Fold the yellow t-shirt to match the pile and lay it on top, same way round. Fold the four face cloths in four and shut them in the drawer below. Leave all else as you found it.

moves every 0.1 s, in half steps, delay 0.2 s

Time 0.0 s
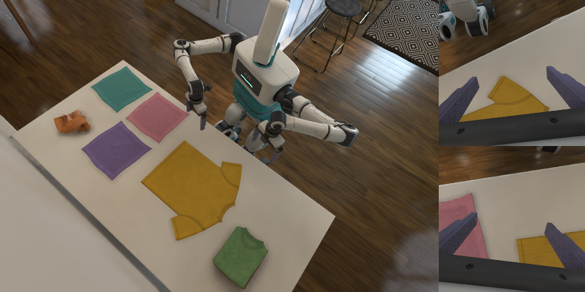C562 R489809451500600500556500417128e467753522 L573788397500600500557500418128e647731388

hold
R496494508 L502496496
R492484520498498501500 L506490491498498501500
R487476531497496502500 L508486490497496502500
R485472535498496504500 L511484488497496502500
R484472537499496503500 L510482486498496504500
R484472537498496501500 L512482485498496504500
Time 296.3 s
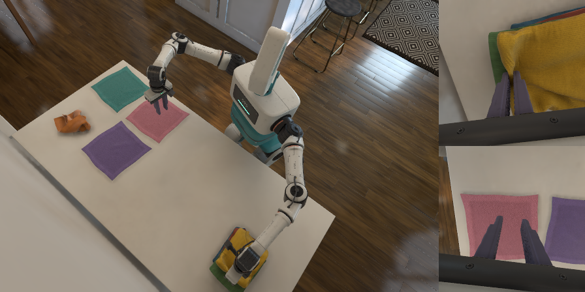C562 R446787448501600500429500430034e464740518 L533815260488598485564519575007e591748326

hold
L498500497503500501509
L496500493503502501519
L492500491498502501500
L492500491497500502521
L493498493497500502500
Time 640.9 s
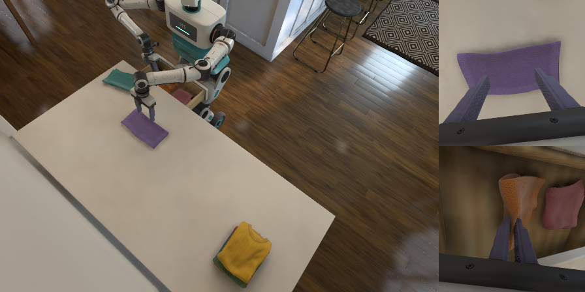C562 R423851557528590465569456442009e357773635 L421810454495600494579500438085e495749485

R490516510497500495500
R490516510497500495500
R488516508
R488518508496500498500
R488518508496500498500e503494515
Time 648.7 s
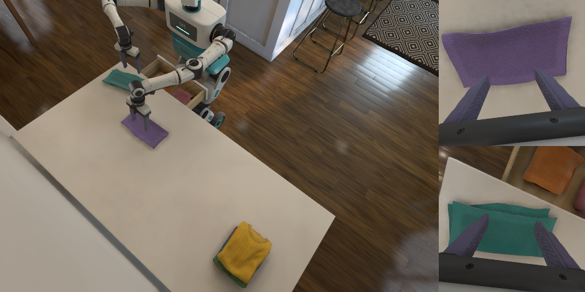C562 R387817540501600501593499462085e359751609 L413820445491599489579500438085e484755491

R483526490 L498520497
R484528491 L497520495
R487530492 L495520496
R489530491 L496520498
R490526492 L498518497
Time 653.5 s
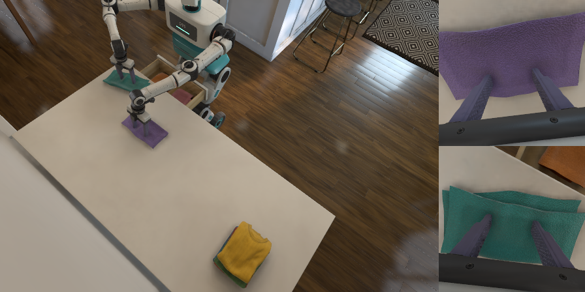C562 R380833535500600500593500463074e359758607 L412833444491599488579500438075e480762494

R500506500500500500497 L500508500502500499496
hold
R500506500502500499497 L498510501
hold
R500506500500500500497 L498508501500500500494
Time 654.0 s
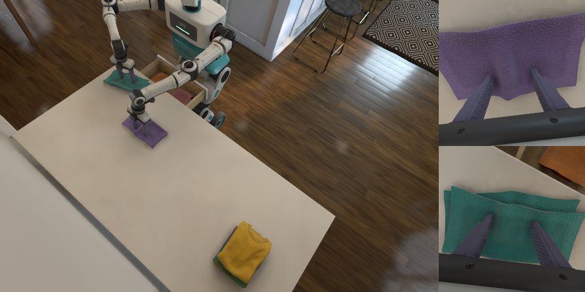C562 R380833535500600499593500463066e359758607 L412833444491599489579500438069e479762495

hold
R498506501500500500497
hold
R500506500502500499496 L500510500500500500495
hold
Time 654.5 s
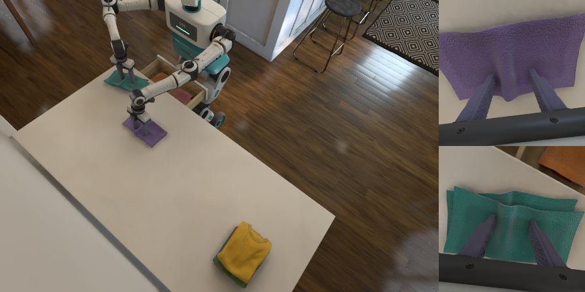C562 R380833535500600499593500463061e359758607 L412833444491599488579500438063e479762494

L500508500502500499497
hold
R500508500500500500495 L500510500500500500497
hold
R500506500501500502497 L500508500500500500497
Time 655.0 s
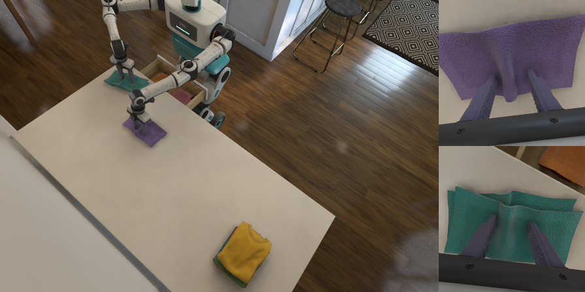C562 R380833535500600500593500463053e359758607 L412833444491599489579500438053e479762495

hold
R498506501502500499496 L500510500502500499496
hold
hold
hold
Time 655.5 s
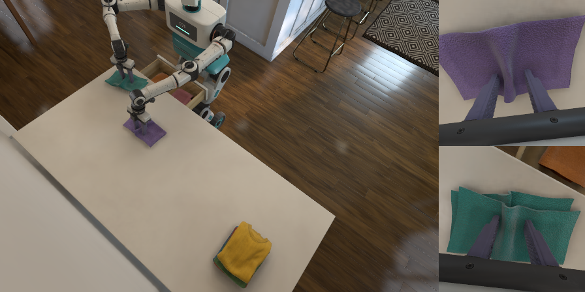C562 R380833535500600500593500463046e359758607 L412833444491599489579500438047e478762495

R500508500500500500495 L498508501500500500494
hold
R500506500500500500497 L500510500
hold
R498508501502500499497 L500510500500500500494
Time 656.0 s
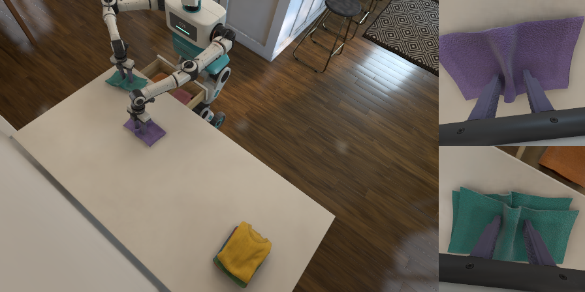C562 R381833535500600499593500463039e359758607 L412833444491599489579500438041e479762495

hold
R500508500501500502497
hold
R500506500502500499496 L500510500502500499494
hold
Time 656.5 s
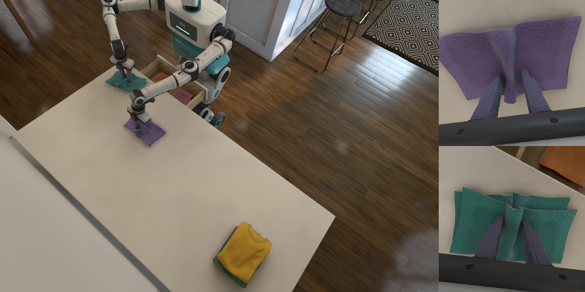C562 R380833535499600500593501463034e359758607 L412833444491599488579500438036e480762494

hold
R500508500500500500500
R498508501500500500494 L498510501500500500494
R498506501
L500508500
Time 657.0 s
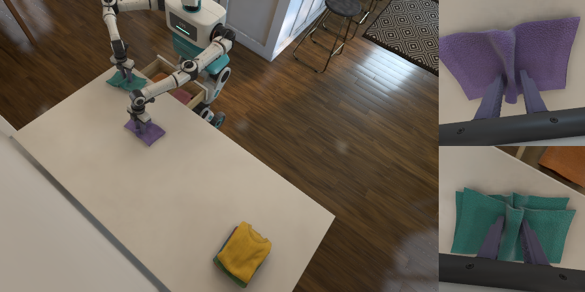C562 R380833535500600499593500463025e359758607 L412833444491599489579500438025e479762495

R500508500
R500508500500500500494 L500510500500500500494
hold
hold
R500510500
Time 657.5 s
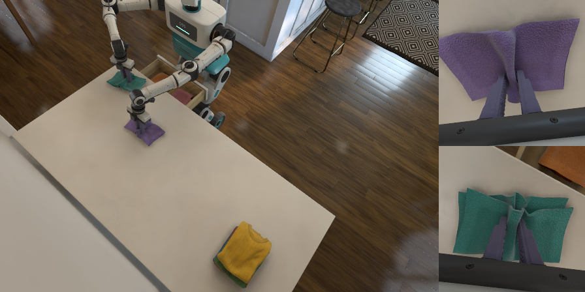C562 R380833535500600499593500463020e359758607 L412833444491599488579500438021e480762494

R500508500502500499494 L500510500502500499493
hold
hold
R500508500 L500508500
R500510500500500500492 L500508500499500498492
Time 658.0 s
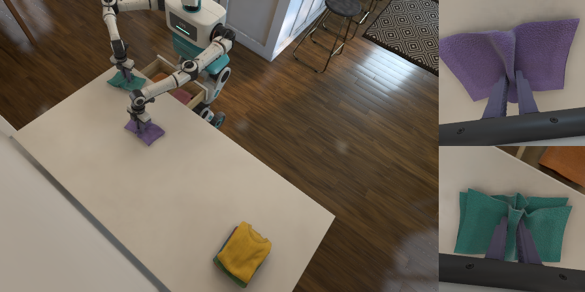C562 R380833535500600499593500463016e359758607 L412833444491599489579500438016e479762495

hold
hold
hold
R500508500502500499493 L502510499502500499494
hold
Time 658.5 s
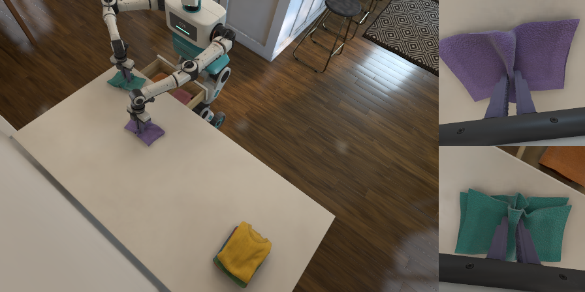C562 R380833535500600499593500463013e359758607 L412833444491599488579500438010e479762494

L502512499500500500495
L502510499500500500495
L502510499501500497495
L502510499501500497500
hold
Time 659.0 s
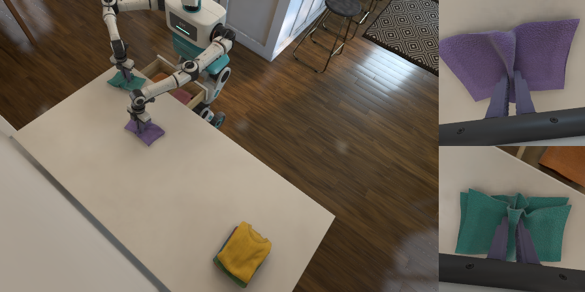C562 R380833535500600500593500463013e359758607 L412833444491599489578500438010e479762495

hold
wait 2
R503498501 L502502499
R503490501 L502494499
R500484500 L502488499
R500478500 L502482499
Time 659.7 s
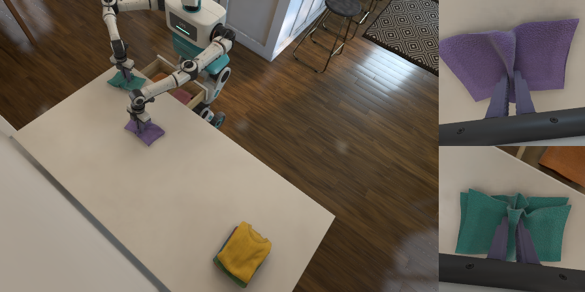C562 R380832535500600500593500463013e359758607 L412832444491599489578500438010e479762495

R500472500 L501474502
R500468500 L502468503
R500466500 L502466503
R499466498 L502466503
R499468498 L501466502
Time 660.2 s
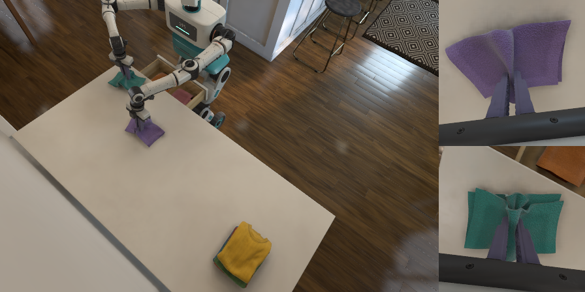C562 R380825535500600500593500463013e359755607 L412825444492599488579499438009e481758493

R502468499 L501466502
R500466500 L501468504
R500466500 L501466504
R500466500 L502466503
R500468500 L502468503
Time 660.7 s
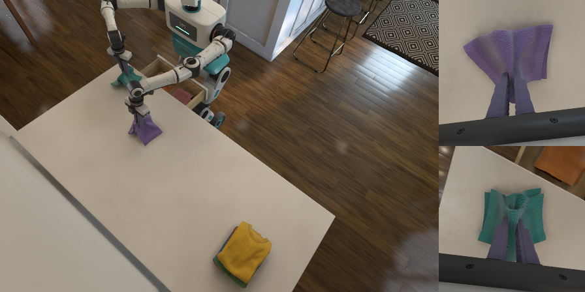C562 R380816535500600500593500463013e359751607 L413816445492599489578499438009e482753493

R503466501502502499500 L506466505502500499500
R507464503503504501500 L507464510503502498500
R508462504501504502500 L508462512503502498500
R508462504500504500500 L508464512
R508464504500506500500 L510464510503500498500
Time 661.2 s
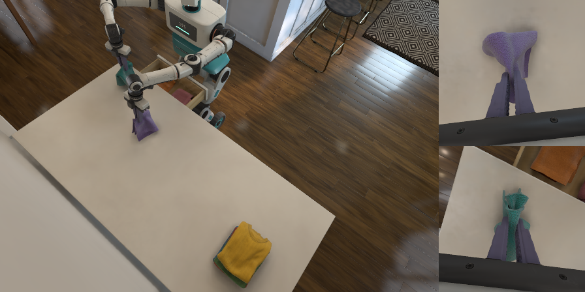C562 R381805535500600501592501461013e360747607 L414805447493599490578500437009e482748493

R507466503500506500500 L508466509
R506478501 L504480507
L501492502
L500500500
hold
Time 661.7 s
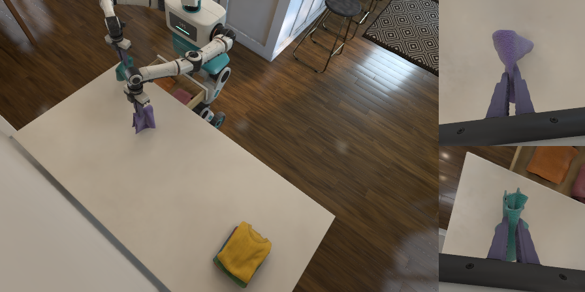C562 R383798536500600501591500458013e361744606 L416798449494599492578500437009e483744493

hold
hold
hold
hold
hold
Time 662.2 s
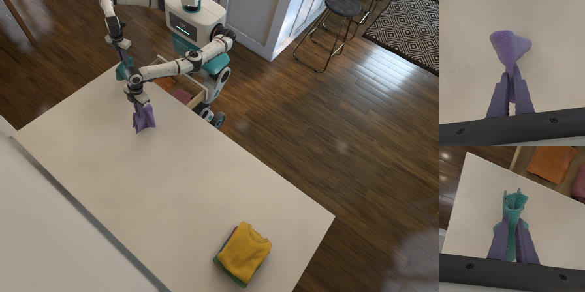C562 R383798536500600500591500458013e361744606 L416798449494599492578500437009e483744493

hold
hold
hold
hold
hold
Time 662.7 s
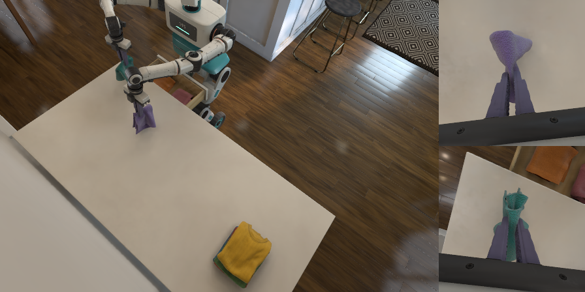C562 R383798536500600500591500458013e361744606 L416798449494599492578500437009e483744493

hold
hold
hold
hold
hold
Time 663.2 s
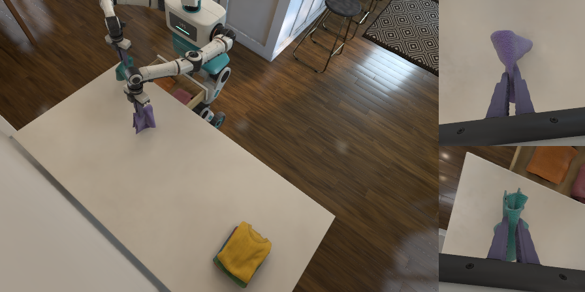C562 R383798536500600500591500458013e361744606 L416798449494599492578500437009e483744493

hold
R526498506500506500500e501490502
R551498511499510498500e503488501
R562496513499512498500
R562498513499512498500
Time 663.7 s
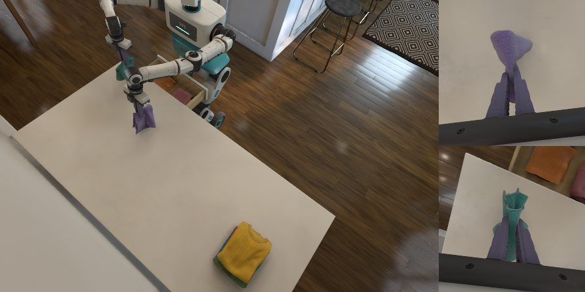C562 R389798537500600500589500454013e361742606 L416798449494599492578500437009e483744493

R562496513499512498500
R562496513501510497500
R559496513501510497500
R561498514499512498500
R562498513498512497500
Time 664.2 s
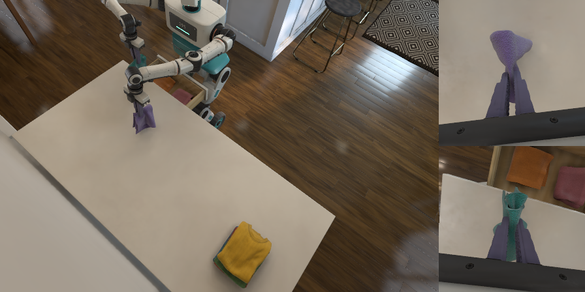C562 R405797541501600499584499445012e363740603 L416798449494599492578500437009e483744493

R561498512498512497500
R557500512501512497500
R556502511501510497500e514484478
R553508510499506498500
R548512511499502498500
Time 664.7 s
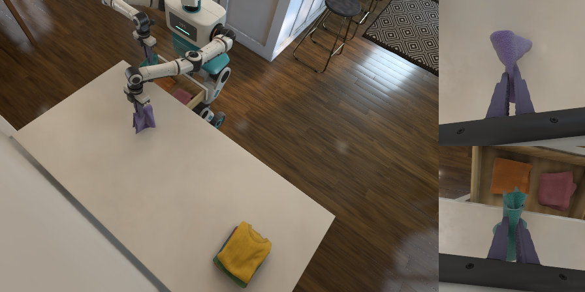C562 R422797544502600498577497436012e366737597 L416798449494599492578500437009e483744493

R546516510498502497500
R544516508
R542518508498500497500
R539522507
R534524508
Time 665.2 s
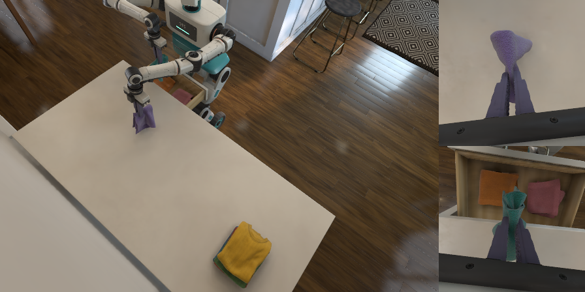C562 R435801547504600496576494436012e370736591 L416798449494599492578500437009e483744493

R531526506499500498500
R524532503498500497500
R518536502
R510538500498500497500
R507542500498500497500e496518498
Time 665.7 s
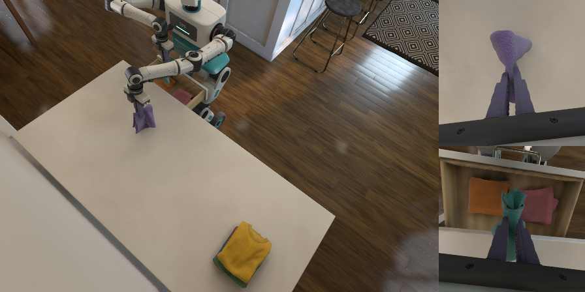C562 R442809548505600495576493436012e372740586 L416798449494599492578500437009e483744493

R503544501498500497500
R503544501498500497500
R503544501
R502544499498500497500
R503544498
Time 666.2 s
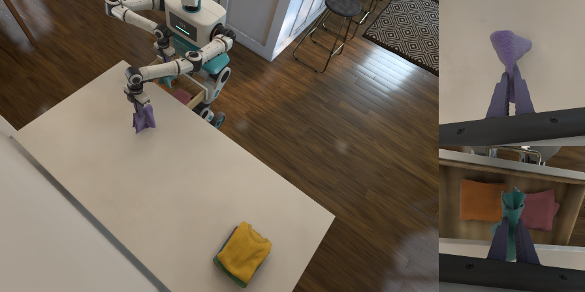C562 R443822548508599494576490436012e371746585 L416798449494599492578500437009e483744493

R503540501497500499500
R503524501497500499500
hold
hold
hold
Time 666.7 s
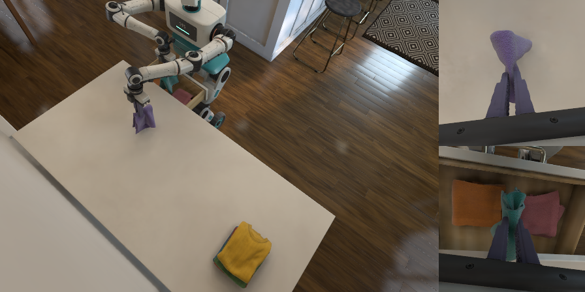C562 R444830548509599492576488436012e370751585 L416798449494599492578500437009e483744493

hold
hold
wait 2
R502510496497500495500
R507518493494500492500
R507520496494500492500
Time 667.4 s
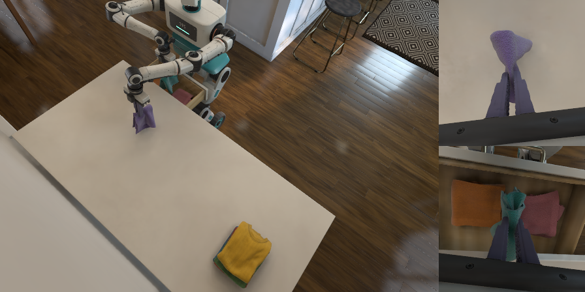C562 R444831548510599491576486436012e370752585 L416798449494599492578500437009e483744493

R506520498494502492500
R502518499493502493500
R497516502493500493500
R492514506493500493500
R490512510496500493500
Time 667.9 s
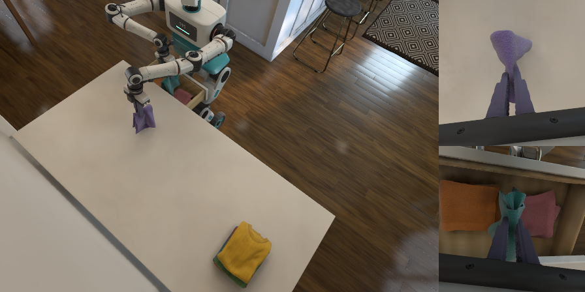C562 R445836547516598486574478437012e367757590 L416798449494599492578500437009e483744493

R485510510496500493500
R483508514497500495500
R481506515497500495500
R480504516
R480504516498500497500e485498539
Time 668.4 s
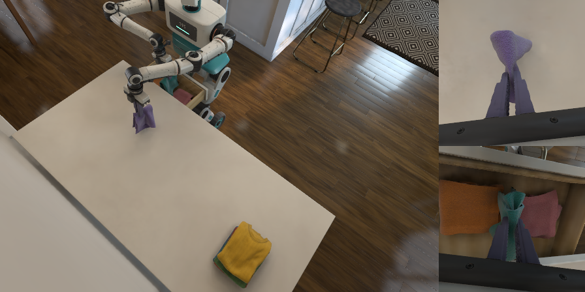C562 R441839550522596482573471438012e362761600 L416798449494599492578500437009e483744493

R481502515495500496500e484498545
R480502516495500496500e485502549
R480504516497500495500e488500547
R480504516497500495500e489500548
R480504516497500495500e492504549
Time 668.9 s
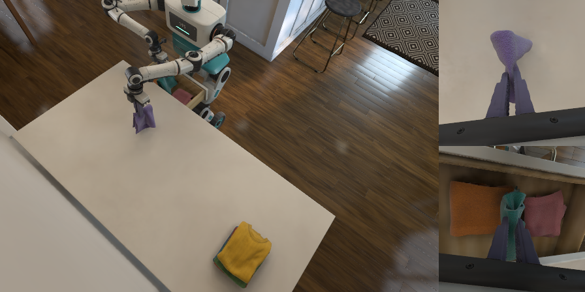C562 R435840555526594478572466439012e358761612 L416798449494599492578500437009e483744493

R481504515498500497500e491506547
R481506515498500497500
R483508514495500496500
R483510514495500496500
R482512512497500495500
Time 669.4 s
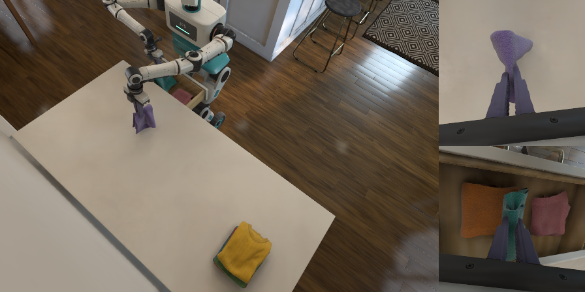C562 R430841559529592475570462440012e356762625 L416798449494599492578500437009e483744493

R483514511497500495500
R486516512497500495500
R486514512497500495500
R485514510495500496500
R488516511495500496500
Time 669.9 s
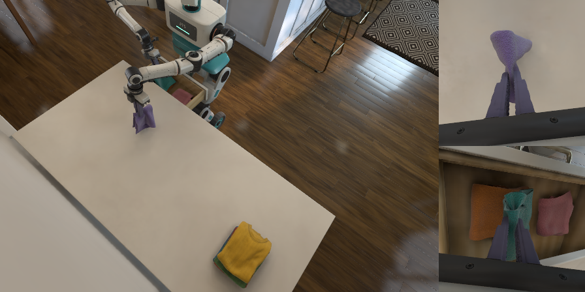C562 R426845562533590472569457442012e356764637 L416798449494599492578500437009e483744493

R490518510
R488520508498500497500
R490520507
R490520507498500497500
R493520507
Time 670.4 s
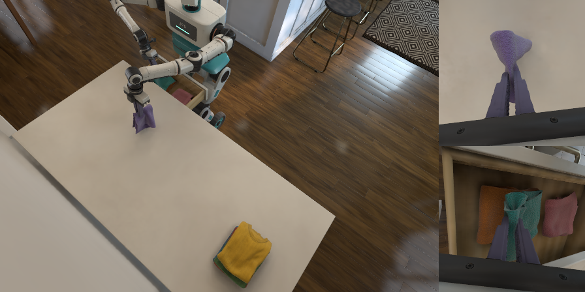C562 R423850565536588470567453443012e357766644 L416798449494599492578500437009e483744493

R493520507498500497500
R492520506
R492518506498500497500
R495512503
hold
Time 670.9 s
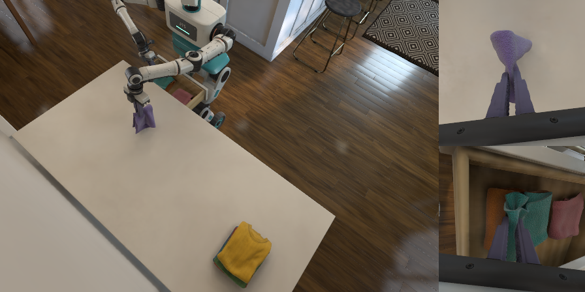C562 R420856567538587468566450444012e358767647 L416798449494599492578500437009e483744493

hold
hold
hold
R499500503498500501510
R498500504
R496502505
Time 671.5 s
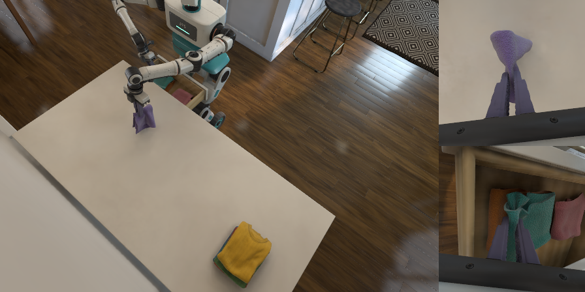C562 R420856567538586467566450444012e358768648 L416798449494599492578500437009e483744493

R495502503501498502516
R495500503
R495496503
R495496506501500502500
R493494504
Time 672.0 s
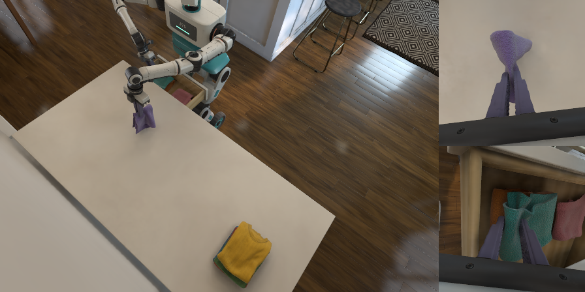C562 R419856568538587468567450445028e359767649 L416798449494599492578500437009e483744493

R492492506502500503500
R490490507505500504500
R490490507505500504500
R491490508503500505500
R491488508503500505500
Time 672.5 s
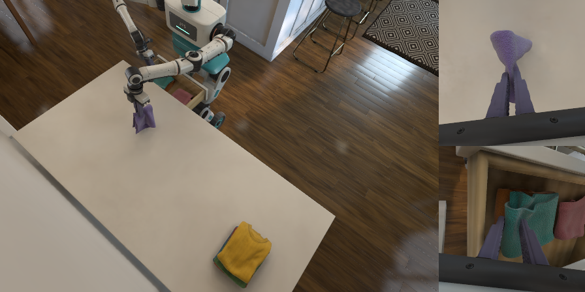C562 R416854570535589471568455443028e359766651 L416798449494599492578500437009e483744493

R490488507503500505500
R492488506503500505500
R492486506505500504500
R493482507505500504500
R492482506504500507500
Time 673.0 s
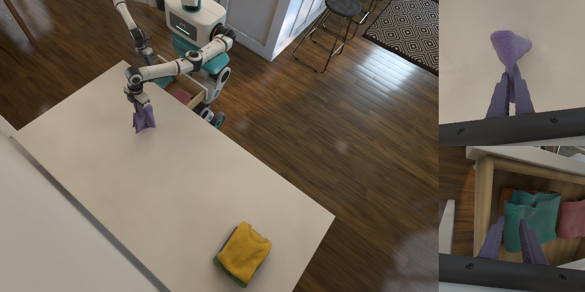C562 R414850572531591474570459441028e359764652 L416798449494599492578500437009e483744493

R493480504506500508500
R495478503507500507500
R497476499506500505500
R501474494504500507524e492482474
R508472490508500509500
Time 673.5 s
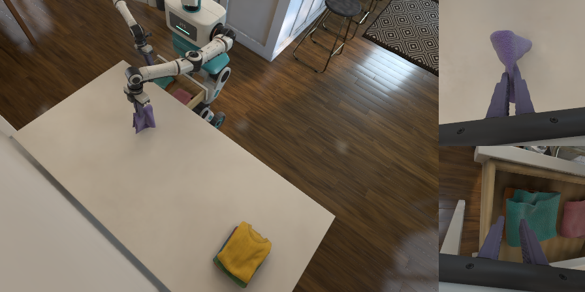C562 R412844573525594479572467439028e358762650 L416798449494599492578500437009e483744493

R512468482510500510500
R519466475510500510500
R523464473510500510500
R523464470510500510500
R523464470510500510500
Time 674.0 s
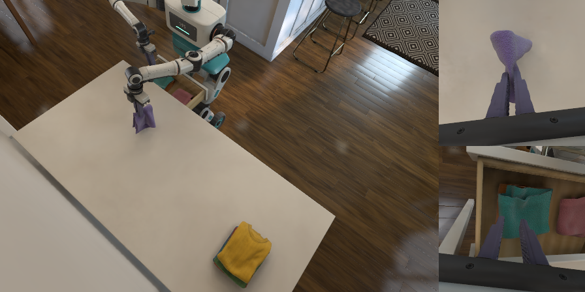C562 R416835568516598486575479437036e356755631 L416798449494599492578500437009e483744493

R523464470510500510500
R523464470508500512500
R523464470508500512500
R521466474508500509500
R513478484506500505500
